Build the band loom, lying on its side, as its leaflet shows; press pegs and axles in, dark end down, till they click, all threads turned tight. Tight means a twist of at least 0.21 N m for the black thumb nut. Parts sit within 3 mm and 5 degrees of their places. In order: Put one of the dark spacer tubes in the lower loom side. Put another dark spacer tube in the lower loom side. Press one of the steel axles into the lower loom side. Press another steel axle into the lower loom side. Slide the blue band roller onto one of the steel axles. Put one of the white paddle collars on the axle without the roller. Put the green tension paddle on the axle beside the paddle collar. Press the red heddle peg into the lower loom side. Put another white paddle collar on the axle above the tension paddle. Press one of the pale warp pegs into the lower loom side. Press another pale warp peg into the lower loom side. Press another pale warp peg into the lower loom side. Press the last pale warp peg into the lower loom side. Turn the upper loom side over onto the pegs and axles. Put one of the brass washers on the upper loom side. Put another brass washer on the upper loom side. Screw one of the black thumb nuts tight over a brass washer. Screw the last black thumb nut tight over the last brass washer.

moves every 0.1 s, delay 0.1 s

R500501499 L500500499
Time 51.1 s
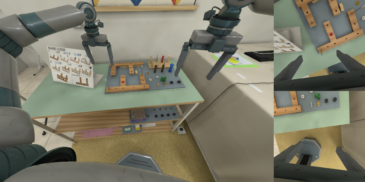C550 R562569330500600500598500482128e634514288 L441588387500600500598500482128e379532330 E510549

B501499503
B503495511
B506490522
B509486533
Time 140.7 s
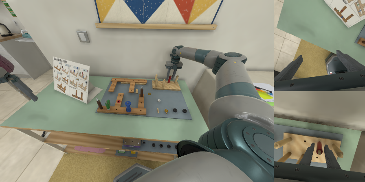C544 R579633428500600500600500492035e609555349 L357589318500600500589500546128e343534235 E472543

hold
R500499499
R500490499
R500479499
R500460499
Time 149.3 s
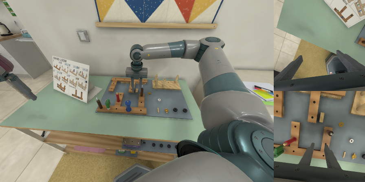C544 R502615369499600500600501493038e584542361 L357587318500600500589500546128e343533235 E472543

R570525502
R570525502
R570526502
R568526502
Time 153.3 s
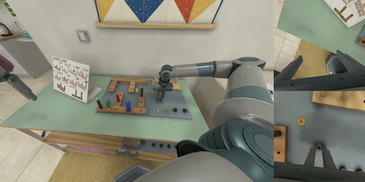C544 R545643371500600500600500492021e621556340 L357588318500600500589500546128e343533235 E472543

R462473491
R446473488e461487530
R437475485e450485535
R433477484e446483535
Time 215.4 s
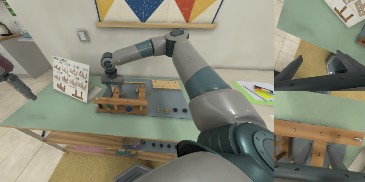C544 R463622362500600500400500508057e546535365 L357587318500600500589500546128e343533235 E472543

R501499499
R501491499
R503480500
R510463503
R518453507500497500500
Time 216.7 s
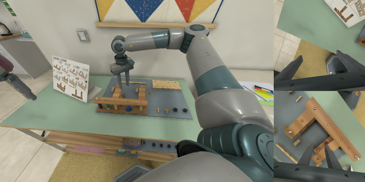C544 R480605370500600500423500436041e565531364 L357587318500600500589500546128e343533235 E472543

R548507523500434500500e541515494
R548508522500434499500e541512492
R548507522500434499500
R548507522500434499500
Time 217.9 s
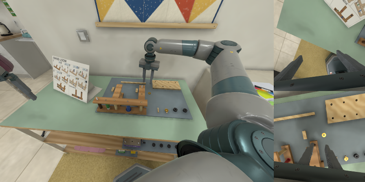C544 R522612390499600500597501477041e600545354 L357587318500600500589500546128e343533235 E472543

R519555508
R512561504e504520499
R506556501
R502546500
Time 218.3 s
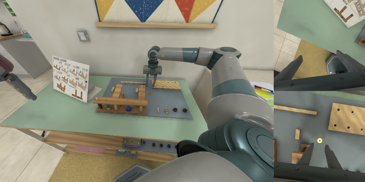C544 R528626393500600499600500491041e602551354 L357587318500600500589500546128e343533235 E472543

R501532499
R500521499
hold
hold
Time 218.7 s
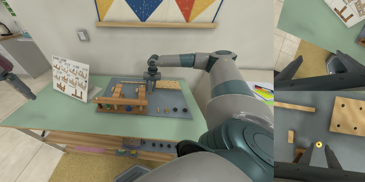C544 R528638393501600499600499491041e601554354 L357586318500600500589500546128e343533235 E472543

hold
hold
R501505499
R501509499
R500513499
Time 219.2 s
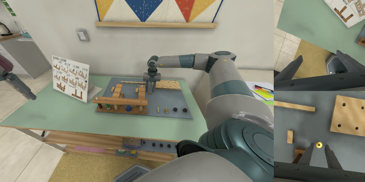C544 R528639393500600500600500491041e601555354 L357586318500600500589500546128e343533235 E472543

R500513499
R500511499
R500508498
R500505499
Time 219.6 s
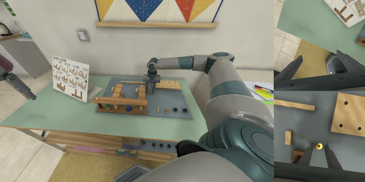C544 R528643393500600500600500491041e601556354 L357586318500600500589500546128e343533235 E472543

R500504499
hold
R500503499
hold
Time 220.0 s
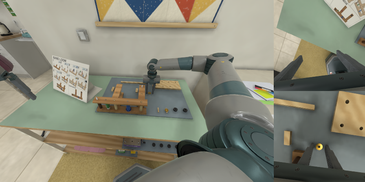C544 R528644393500600500600500491041e601557355 L357586318500600500589500546128e343533235 E472543

hold
R501501499
R501500499
hold
R500500499500500500460
R500500499500500500460
R500500499500500500474
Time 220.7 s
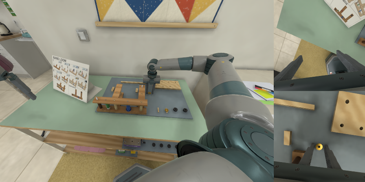C544 R528644393500600500600500491025e601557354 L357586318500600500589500546128e343533235 E472543

hold
R500499499
R500491499
R501479499
R501462499
R500446499
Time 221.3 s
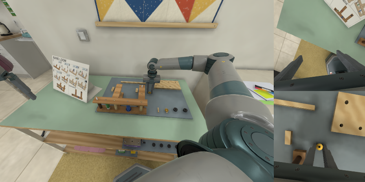C544 R528641393500600500600500491025e602555354 L357586318500600500589500546128e343533235 E472543

R497436498e502473498
R493431496
R481434491
R468442484
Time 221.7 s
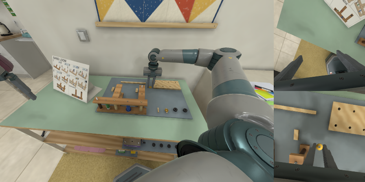C544 R527624392500600500600500491025e603550353 L357587318500600500589500546128e343533235 E472543

R453457478
R443472473e458481517
R437484470e452484518
R434490469e447486518
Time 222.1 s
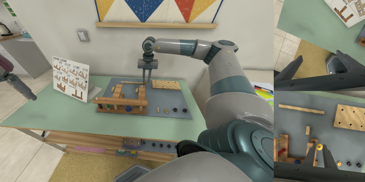C544 R513608386501600500600499491025e590541358 L357587318500600500589500546128e343533235 E472543

R433494468e444490517
R432495468e441490515
R432496468
R432496468
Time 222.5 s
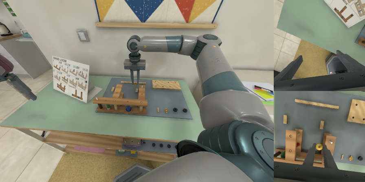C544 R492606377501600500600499491025e572538364 L357587318500600500589500546128e343533235 E472543

R432496468
R432496468
R432496468e433492501
R432495468e432490497
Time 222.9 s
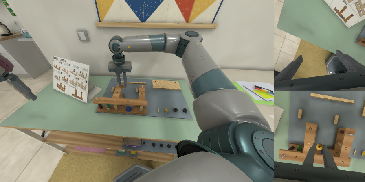C544 R473605368501600500600499491025e557537365 L357587318500600500589500546128e343533235 E472543

R432495468
R433495468
R435496469
R440498472
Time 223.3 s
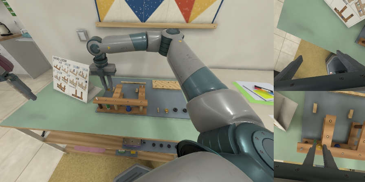C544 R451603359501600500600499491025e536534364 L357587318500600500589500546128e343533235 E472543

R455505478
R471513486
R486516492
R495514497
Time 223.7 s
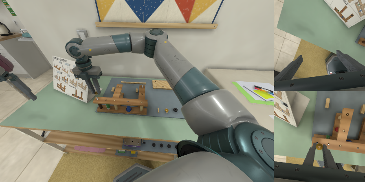C544 R435604352501600500600499491025e520535361 L357587318500600500589500546128e344533235 E472543

R499509499
R500505499
hold
hold
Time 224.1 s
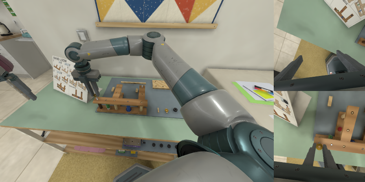C544 R434607351500600500600500491025e518537361 L357587318500600500589500546128e343533235 E472543

hold
R502506499
R502511499
R502515499
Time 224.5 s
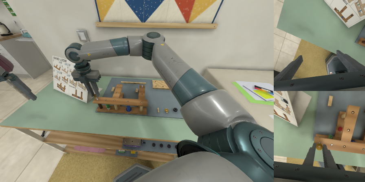C544 R434609351500600500600500491025e518537361 L357587318500600500589500546128e343533235 E472543

R501515500
R501515500
R501516500
R501516499
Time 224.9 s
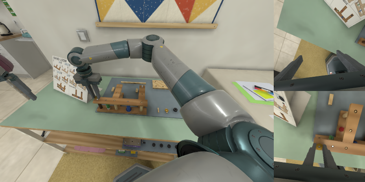C544 R434613351500600500600500491025e518540361 L357587318500600500589500546128e343533235 E472543

R501515499
R501510499
hold
hold
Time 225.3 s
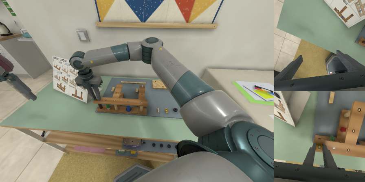C544 R434617351500600500600500491025e517542362 L357587318500600500589500546128e343533235 E472543

hold
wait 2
R502501499500499500514
hold
hold
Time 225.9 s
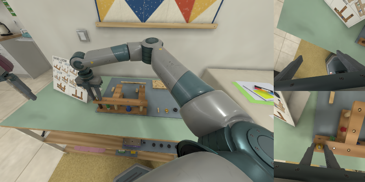C544 R434617351500600500600500492039e517542362 L357587318500600500589500546128e343533235 E472543

hold
R501495500
R501486500
R507472500e507480499
R517459499
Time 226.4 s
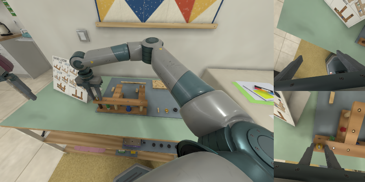C544 R434616351500600500600500492039e518542362 L357587318500600500589500546128e343533235 E472543

R533458499
R551470498
R565486498500500500503
R573499499
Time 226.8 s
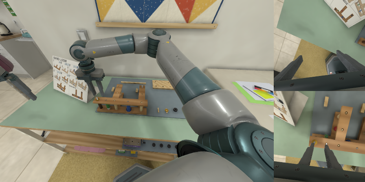C544 R444603351500600500600500492041e531533363 L357587318500600500589500546128e343533235 E472543

R576507498
R577510498e573505505
R577512497e574506501
R577512497e574507497
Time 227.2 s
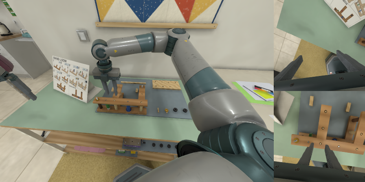C544 R464604350499600501600501492042e548534365 L357587318500600500589500546128e343533235 E472543

R577512497e575509493
R577512498e577512489
R577512498e577512484
R577512497e577513479
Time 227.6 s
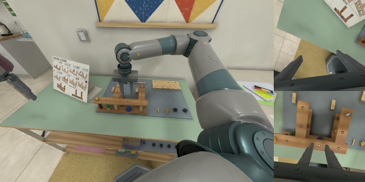C544 R490608350499600501600501492042e577538362 L357587318500600500589500546128e343533235 E472543

R576512497e578513474
R576512497
R575512497
R576512497
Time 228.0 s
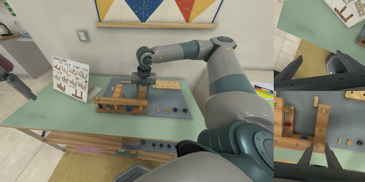C544 R511611349499600500600501492042e596541356 L357587318500600500589500546128e343533235 E472543

R576512497
R576511497
R573516497
R568525497
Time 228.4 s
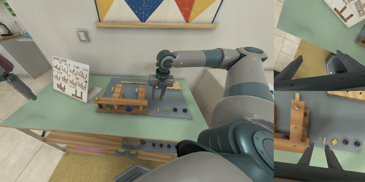C544 R537615348499600500600501492042e624549337 L357587318500600500589500546128e343533235 E472543

R556538498
R538550498
R521554498
R509549499
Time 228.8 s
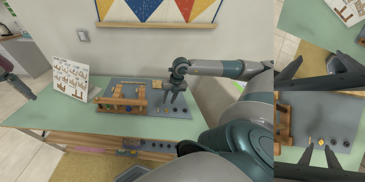C544 R554627348500600500600500492042e635555325 L357587318500600500589500546128e343533236 E472543

R503538499
R501526499
R500515499
R500508499
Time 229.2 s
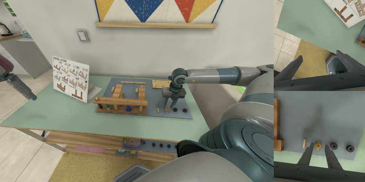C544 R555638348500600500600500492042e635557325 L357587318500600500589500546128e343533235 E472543

hold
hold
hold
R499503497
R498506496
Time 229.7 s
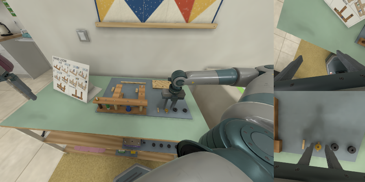C544 R555640348500600500600500492042e635557325 L357587318500600500589500546128e343533235 E472543

R498509495
R498510495
R499509496
R499507497
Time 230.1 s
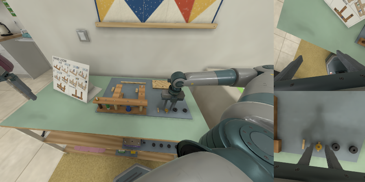C544 R554642347500600500600500492042e634558326 L357587318500600500589500546128e343533235 E472543

hold
R500502499
hold
R500500499500501500460
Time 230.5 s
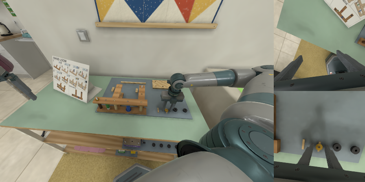C544 R554643346500600500600500492042e634558326 L357587318500600500589500546128e343533235 E472543

R500500499500501500460
R500501499500500500462
hold
R500499500
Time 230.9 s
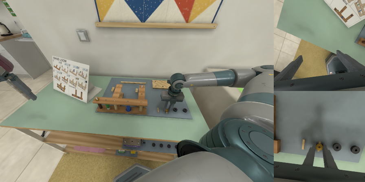C544 R554643346500600500600500492025e634558326 L357587318500600500589500546128e343533235 E472543

R500492500
R497482502
R487472510e491489511 Le500501501
R475465519
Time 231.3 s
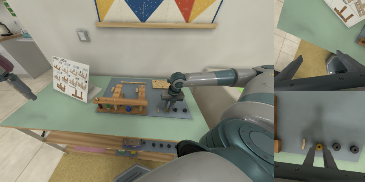C544 R554640347500600500600500492025e634557326 L357587318500600500589500546128e343533235 E472543

R464462528
R457461533
R453462536
R452462536
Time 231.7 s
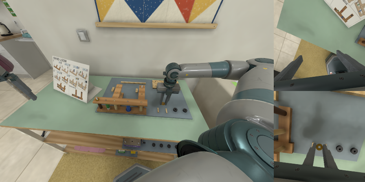C544 R543629355500600500600500492025e623552338 L357587318500600500589500546128e343533236 E472543

R451462537e452478537
R452462537e453475533
R452462537
R452462537
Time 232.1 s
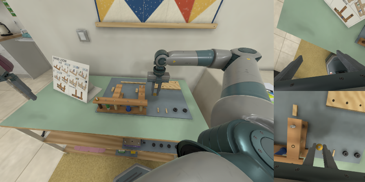C544 R530618366500600499600500492025e612547347 L357587318500600500589500546128e343533235 E472543

R454464535
R458468532
R468483524
R479499515
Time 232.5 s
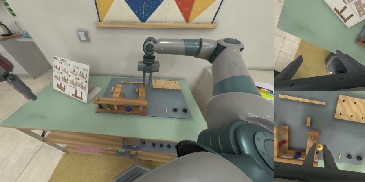C544 R516607377500600499600500492025e597541355 L357587318500600500589500546128e343533235 E472543

R489509508
R495511503
hold
hold
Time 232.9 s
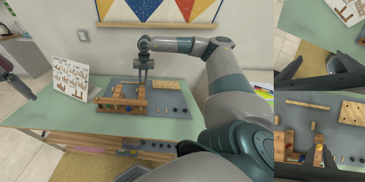C544 R510607382500600500600500492025e591541358 L357587318500600500589500546128e343533235 E472543

R501502499
hold
R501501499
hold
R500501499
R500506499
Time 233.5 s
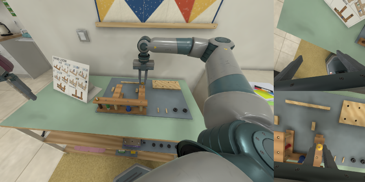C544 R510608382500600500600500492025e592541358 L357587318500600500589500546128e343533235 E472543

R500511500
R500514500
R500514499
R500514499
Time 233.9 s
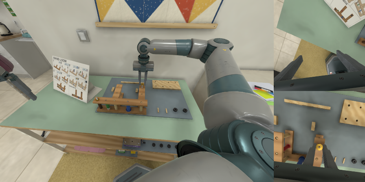C544 R510611382500600500600500492025e591542358 L357587318500600500589500546128e343533235 E472543

R501514499
R501515499e501502500
R501515499
hold
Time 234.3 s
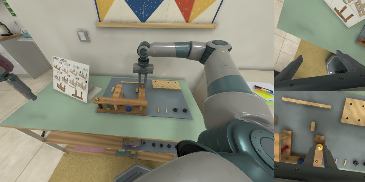C544 R510615382500600500600500492025e591544358 L357587318500600500589500546128e343533235 E472543

R501506499
hold
hold
hold
R500501499500500500514
